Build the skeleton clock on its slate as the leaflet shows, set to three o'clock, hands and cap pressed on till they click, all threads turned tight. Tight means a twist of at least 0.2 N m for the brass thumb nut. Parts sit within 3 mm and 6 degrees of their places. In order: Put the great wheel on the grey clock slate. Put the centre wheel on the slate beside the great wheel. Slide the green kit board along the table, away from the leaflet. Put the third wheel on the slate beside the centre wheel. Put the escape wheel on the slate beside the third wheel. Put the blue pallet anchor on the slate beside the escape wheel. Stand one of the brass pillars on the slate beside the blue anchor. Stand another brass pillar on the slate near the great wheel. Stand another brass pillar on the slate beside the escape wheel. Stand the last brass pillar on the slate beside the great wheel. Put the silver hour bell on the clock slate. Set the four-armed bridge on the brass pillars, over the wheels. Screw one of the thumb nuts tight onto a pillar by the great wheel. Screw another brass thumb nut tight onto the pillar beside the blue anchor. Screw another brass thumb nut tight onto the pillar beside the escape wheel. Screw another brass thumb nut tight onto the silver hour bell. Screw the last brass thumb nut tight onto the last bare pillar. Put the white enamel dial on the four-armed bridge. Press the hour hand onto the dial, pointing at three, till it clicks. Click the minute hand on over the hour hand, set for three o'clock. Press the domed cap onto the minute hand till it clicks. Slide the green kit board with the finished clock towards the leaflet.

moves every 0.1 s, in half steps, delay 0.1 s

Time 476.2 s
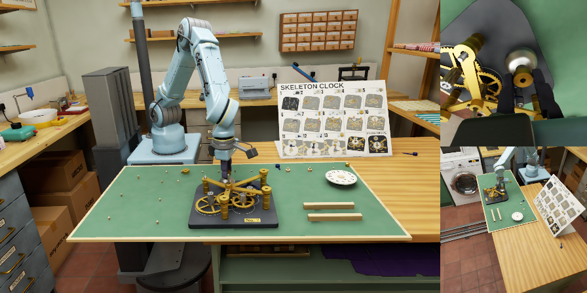C523 R499605443500600500538499593024e479506505

R497502497500518500500
R495502498500530500500e503500501
R497502497498522501500
hold
hold
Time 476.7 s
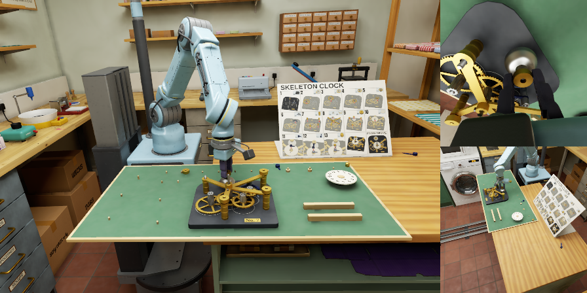C523 R499605443501600500550499587024e480506506

R497502497500510500500
R497502497500516500500
R497502497500514500500
hold
hold
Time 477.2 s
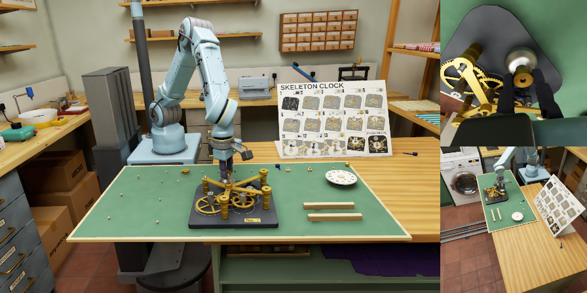C523 R499605443501600500556499583024e480506506

R497502497499518503500
R495502498499530503500
R497502497500522500500
R497502497500510500500
hold
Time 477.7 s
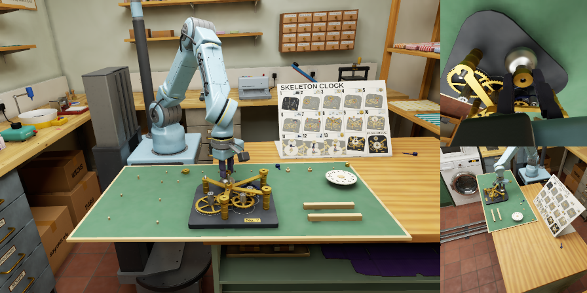C523 R499605443500600501566499575024e482506507

hold
R496500500498518501500
R496500500498530501500
R496502500500524500500
hold
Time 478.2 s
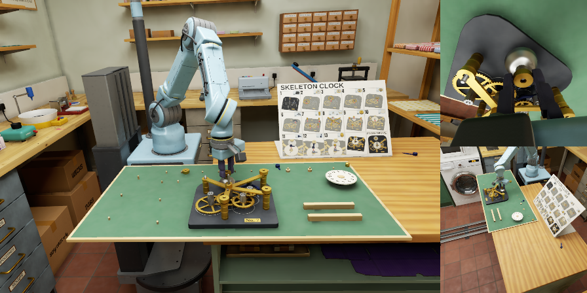C523 R498605444500600500574500567025e483506508

hold
R496498495500502500510
R496492495500502500507
R497474497
R499460503
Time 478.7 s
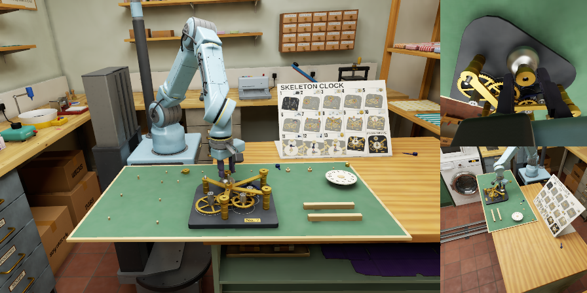C523 R498604443501600500577499564031e483506508

R495466508500490500500
R490480514500474500504
R483492522500456500500
R478498527500440500500e460478509
R470504535500422500500
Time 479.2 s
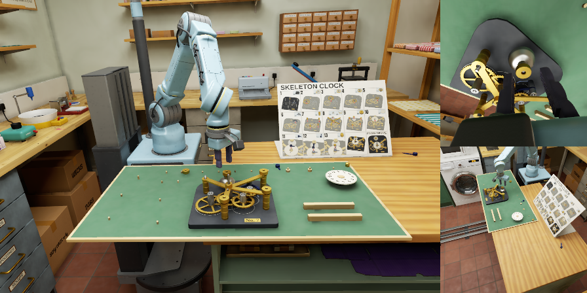C523 R495597446501600500564499577035e478501512

R467508542500408500500
R466512547500400500500
R466516545500396500500
R464518546500396500500
R464518546500396500500
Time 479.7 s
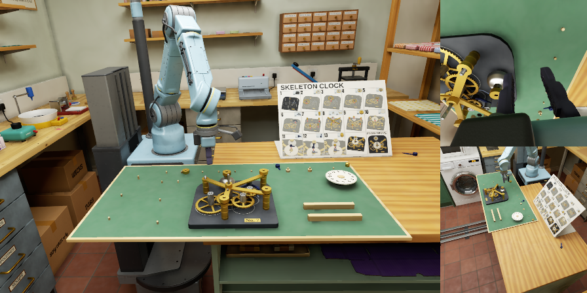C523 R486600457500600500482500598036e466495515

R464518546500394500500
R464518546501394502500e456488504
R466516545501396502500
R466518545502396499500
R466520545502396499500
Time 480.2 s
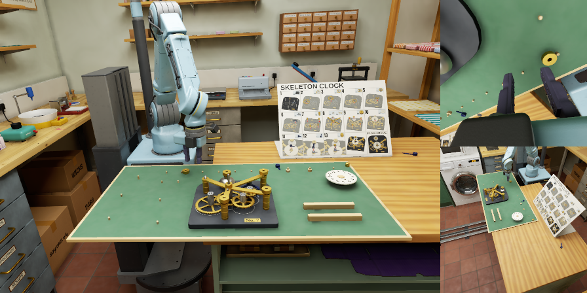C523 R476605469500600499408500538036e454491516

R467520542500400500500
R470518539500410500500
R475516531500426500500
R484516521500442500500
R492516512500460500500
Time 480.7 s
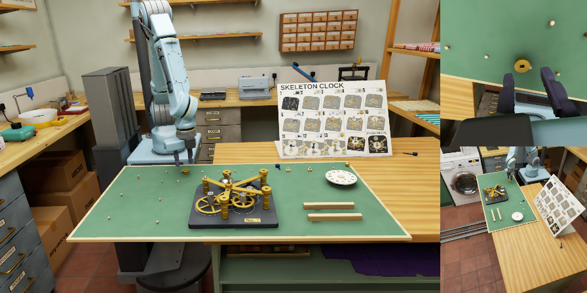C523 R467610480500600500412500453035e447490517

R497510503500480500500
hold
hold
R504504499
R507510495
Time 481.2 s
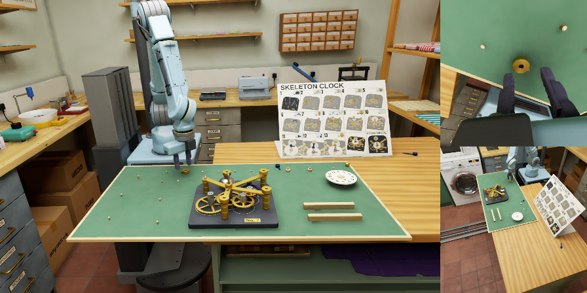C523 R466613481500600500422500437035e446490516

R505514496
R502514499
R500516500
R500520500
R500516500
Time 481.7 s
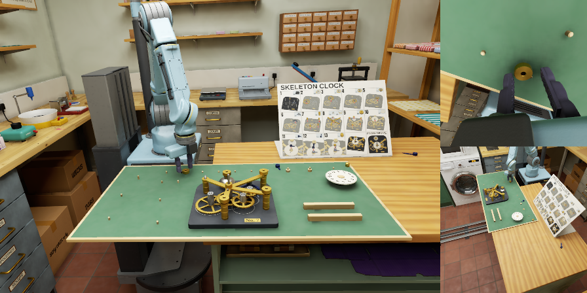C523 R467616481500600500422500437035e448492512

R499508498
hold
hold
R498500501500500500464
hold
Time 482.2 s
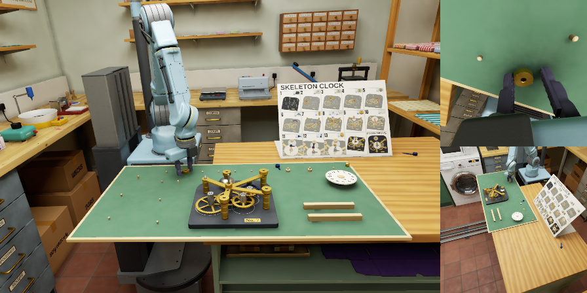C523 R467619480500600500422500437035e449493510

R500500500
hold
hold
hold
hold
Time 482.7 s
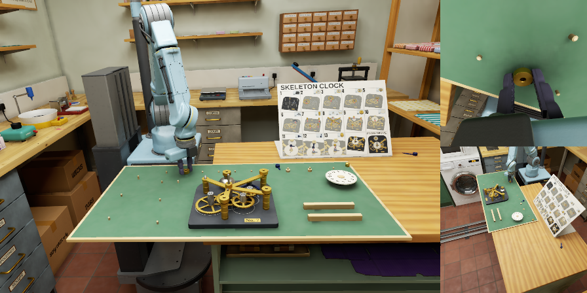C523 R467619480500600500422500437024e449493510

hold
R500478500
R501456497500498500500
R500454496500488500500
R503464490500474500500
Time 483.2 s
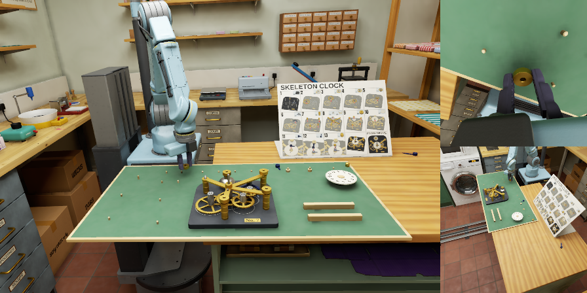C523 R467612480500600499423500436024e447491514

R505466485500454500500
R507464478500434500500
R509464467502418499500e472500500
R513466456502408499500e472504487
R515472449499402498500e476510475
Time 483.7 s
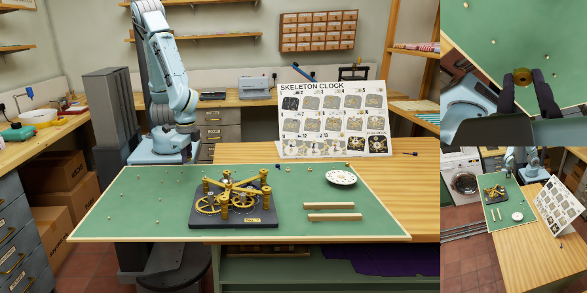C523 R469603474500600500470500404024e441489518

R519480444499398498500e478516464
R518486440500394500500e477522455
R519490437500394500500
R520494439499396498500
R519496437499394498500
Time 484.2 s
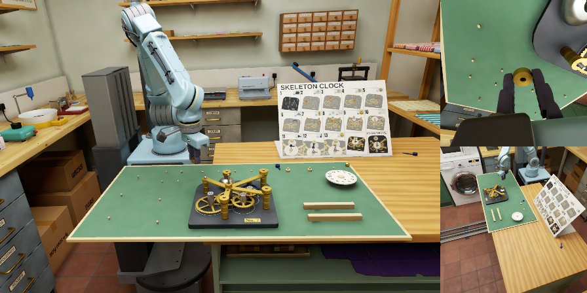C523 R474598458500600500563500422024e435494508

R519496437499396498500e467542440
R520496439499396498500e450556429
R517498442500402500500e441568424
R514500448500414500500e461560438
R513504456499428498500e486542458
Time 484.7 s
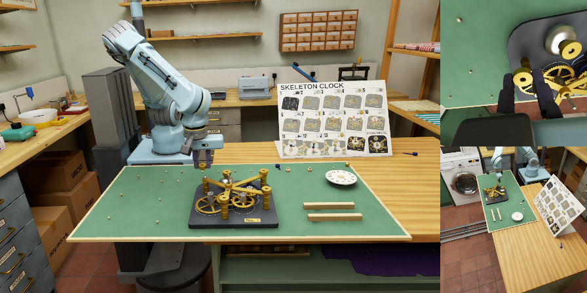C523 R479597442500600500600500507024e424507490

R511508472499446498500e498528473
R507508485498464501500e500518483
R502504493498484501500e502508493
hold
hold
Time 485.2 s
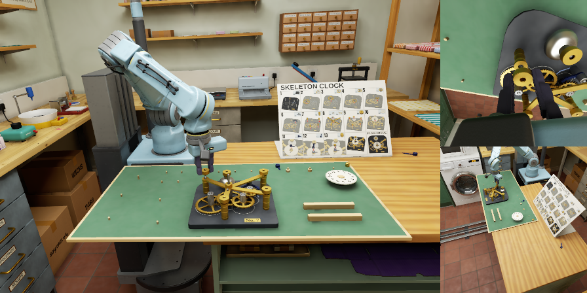C523 R481599436500600500591500542024e422515483

hold
R500502500
R500504500
R500506500
R500508500
R500510500
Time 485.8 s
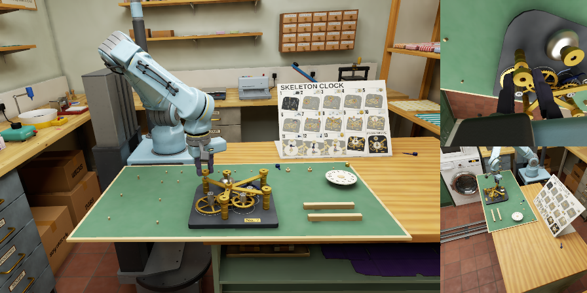C523 R481600436500600500591500542024e422515483

R500510500
R500506500
hold
hold
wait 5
R500500504500544500500e515484511
